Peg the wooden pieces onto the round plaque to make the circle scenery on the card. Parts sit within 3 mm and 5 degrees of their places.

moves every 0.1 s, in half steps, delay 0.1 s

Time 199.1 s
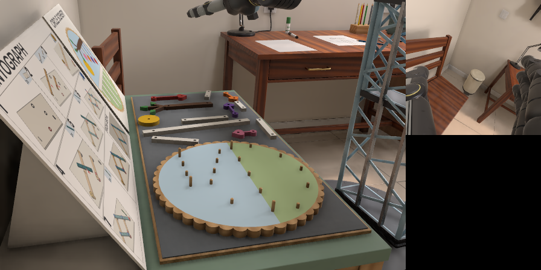C525 R517526535454516587579463549152t500408676i530590678m500590678r470590678e605449398

hold
Ri500503499r500503499
Ri500513494r500513494
Ri500520490r500520490
Ri500528482r500528482
Ri500522485r500522485
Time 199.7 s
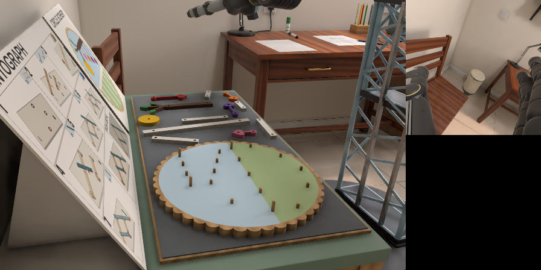C525 R517526535454516587579463549152t500408676i530605672m500590678r470605672e605449398

Ri500515489r500515489
Ri500508494r500508494
hold
hold
R499502498496500500500t500504500m500497500
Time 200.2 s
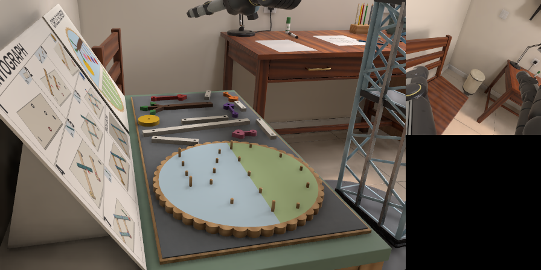C525 R516526534454516587579463549152t500407676i530624658m500590678r470624658e605449398

R498506492492500502500t500507500m500493500
R497510486482500501500t500510500m500490500
R497510483469500497500t500511500m500489500
R498510485459500496500t500510499m500490499
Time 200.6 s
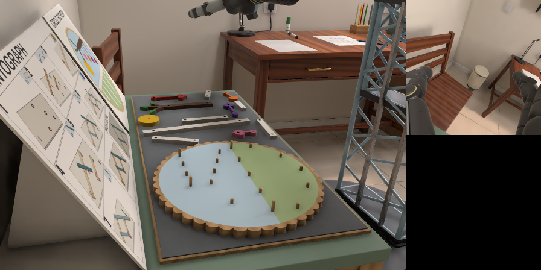C525 R516528532453524585579468552142t500416676i530624658m500581679r470624658e605447398

R498508488456500495500t500508499m500490499
R497508490453500494500t500506499m500489499
R497506490452500492500t500506500m500489500
R498506492454502491500t500507500m500489500e463466507
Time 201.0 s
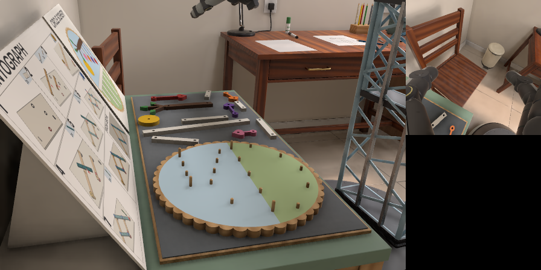C525 R515531529455552573578484560120t500425676i530623658m500568678r470624658e606439397

R498506492454502491500t500508500m500489500e439452513
R496508493451502491500t500508500m500488500
R496508493451504491500t500509500m500488500
R496508493454504491500t500509500m500488498
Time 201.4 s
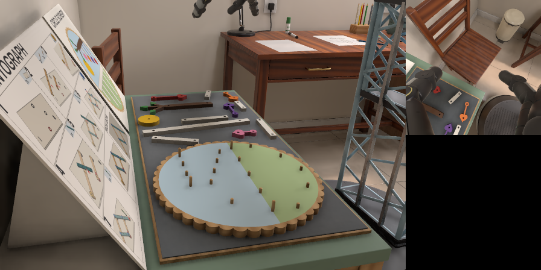C525 R515533527460576551579500561098t500433676i530623658m500555678r470624658e595431399

R497510495454506491500t500509500m500488492
R497512495453508490500t500509500m500488487
R494514494455508489500t500509500m500489485e380432576
R493516492456510490500t500509500m500490490
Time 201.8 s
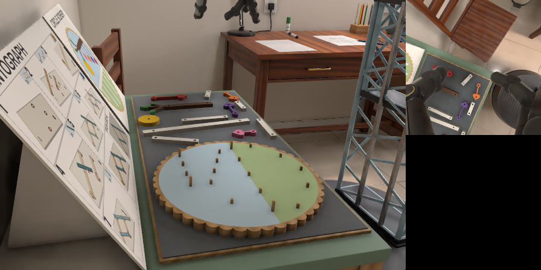C525 R514535524467591525583515554073t500442676i530623658m500539668r470624658e572416410

R496518489456514490500t500510497m500490495
R496524484464520493500t500511492m500490498
R494534481474528494500t500512487m500490499
R495540475480532497500t500511484m500494499
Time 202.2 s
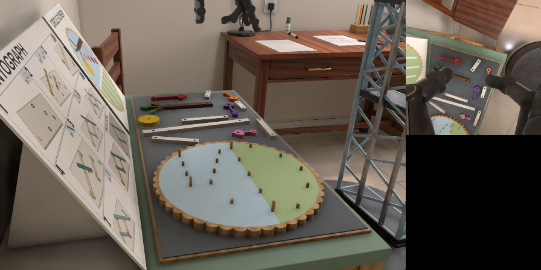C525 R513540520474596503590523538049t500455672i530623658m500527660r470624658e552406426

R494542473486532499500t500510488m500495500
R494544476489532497500t500509493m500495500
R495548478491532491500t500507498m500496500
R496550480494530485500t500506501
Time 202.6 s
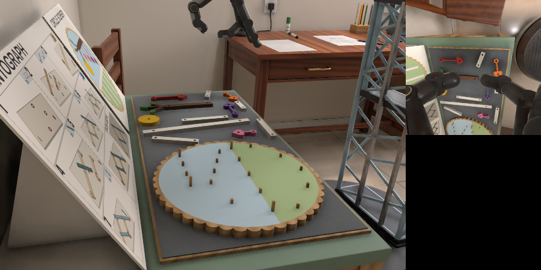C525 R512549515476597499596524512029t500468657i530623658m500520660r470624658e546404431

R495550482496524477500t500505501
R494548485498520471500t500506501e459488550
R493550488497518470500t500505500
R495556491500514475500t500505500
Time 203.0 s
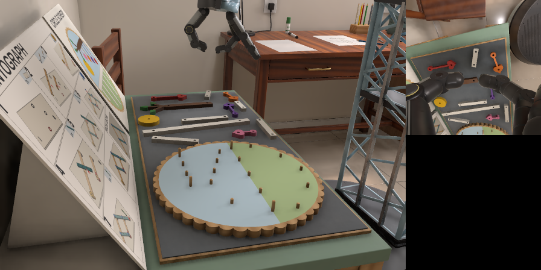C525 R511560511493600499600507494022t500473658i530623658m500519660r470623658e539402439

R494560494501508481500t500502499
R497552495501504490500t500503498i500500499m500495498r500500499
R501538497t500501500i500501499m500499500r500501499
R500522500t500504500m500499500
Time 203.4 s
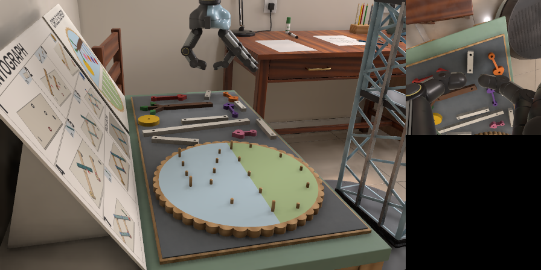C525 R511572509504600500599496488016t500477657i530622659m500517659r470622659e532409446

Rt500503499i500502498m500497499r500502498
Rt500507497i500499501m500489495r500499501
Rt500502501i500503497m500500501r500503497
Rt500503499i500503497m500497499r500503497
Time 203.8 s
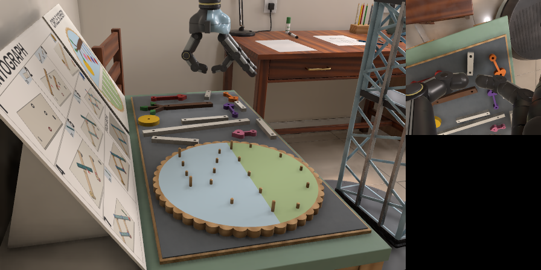C525 R511574510504600500599496488006t500481656i530620661m500511657r470620661e532411446

Rt500499502i500505496m500506503r500505496
R500500500499500498500i500505496r500505496
hold
Ri500501498r500501499
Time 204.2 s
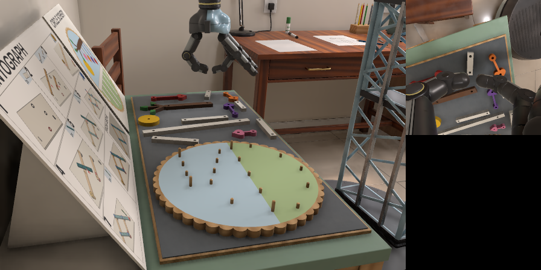C525 R511574509505600499599495488010t500482658i530624658m500515659r470624658e532411446

Ri500501499r500501499
R502504499i500502498
R505510497i500505496
R507520496i500504497
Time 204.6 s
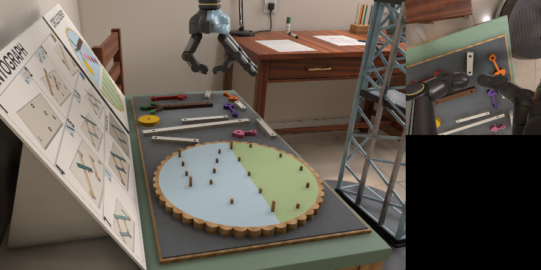C525 R511574509505600499599495488011t500481658i530622659m500516660r470623658e532412446

R507532496501498502500i500502498
R507540496
R505542497
R503538498
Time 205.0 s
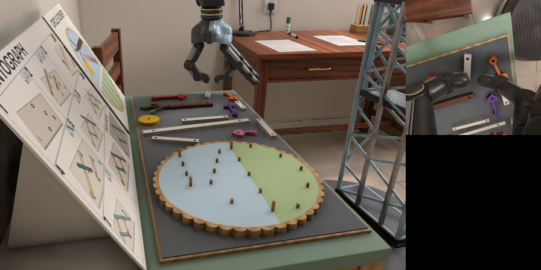C525 R512581508504600500599496489011t500481658i530623658m500516660r470623658e531417445

R503530498
R502518499i500503497
R501510502
R500504500
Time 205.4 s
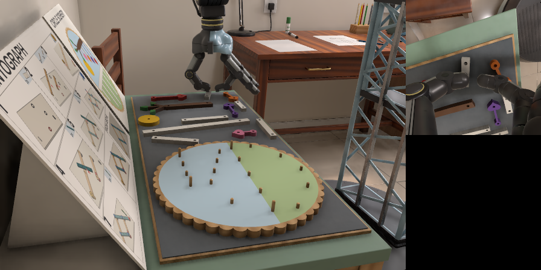C525 R513587508504600500599496489011t500481658i530623659m500516660r470623658e530423446

R500502500
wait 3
R500500500
R500502500
R500504500
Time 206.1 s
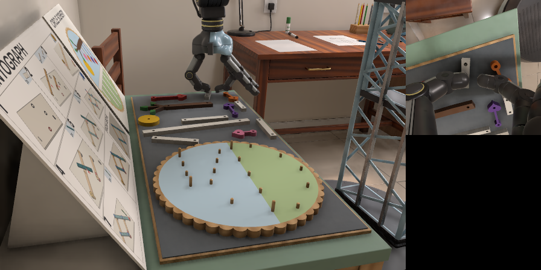C525 R513587508504600500599496489011t500481658i530622659m500516660r470623658e530423446

hold
R500502500
R500504500
R500504500
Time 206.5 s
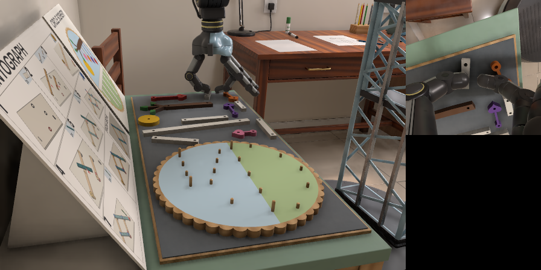C525 R513588508504600500599496489011t500481658i530622659m500516660r470623658e530424446

R500504500
R500504500
R500500500
hold
hold
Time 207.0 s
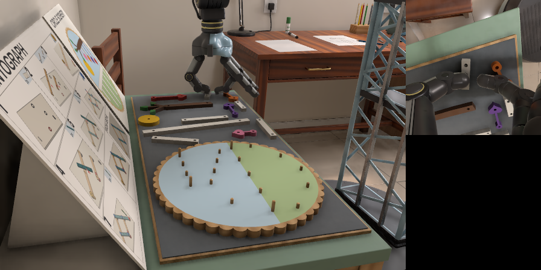C525 R513589508504600500599496489011t500481658i530622659m500516660r470623658e530424446

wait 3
R498498501
R494494501
R485494502
R479498503
R483504503
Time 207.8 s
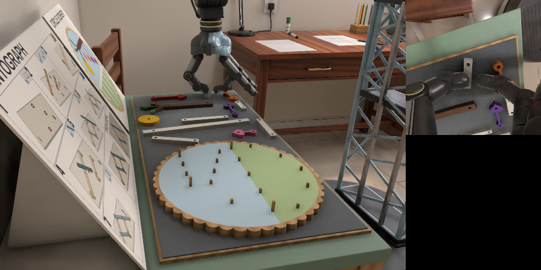C525 R511588508504600500599496489011t500481658i530622659m500516660r470623658e530423446

R494508501
R500510500
R501508502
hold
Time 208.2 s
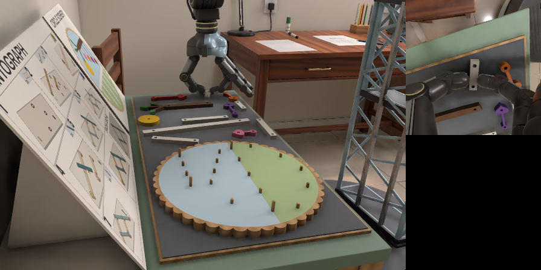C525 R509589508504600500599496489011t500481658i530622659m500516660r470623658e529425447

hold
R500500500t500502500i500502498m500499500
Rt500505500m500495500
hold
Rt500505500m500495500
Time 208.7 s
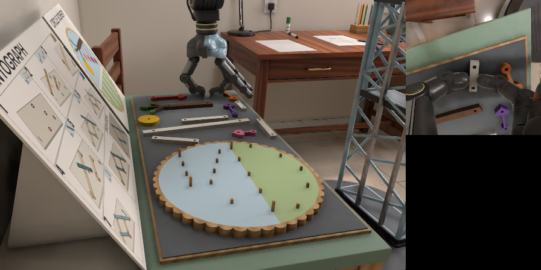C525 R509590509504600500599496489009t500483658i530622660m500515660r470623658e529425448

Rt500500499m500498499r500501499
Rt500501498i500499500m500497498r500498501
Ri500498502r500496503
R500498500i500498502r500496503
